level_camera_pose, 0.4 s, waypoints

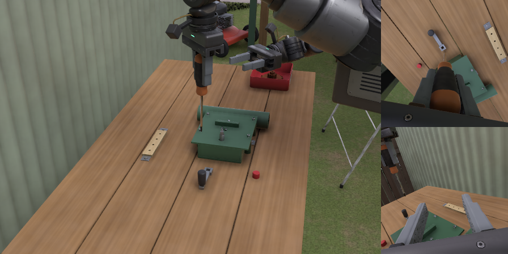R 141 530 1322, -84 0 -54, -54 0 84, 54. L 24 445 1026, 1 100 1, -49 0 87, 29. Base. Camera 721, -1 49 87, 100 1 0
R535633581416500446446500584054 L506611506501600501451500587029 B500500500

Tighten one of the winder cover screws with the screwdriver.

R535632581416500446446500584054 L525614531501600502416500554000
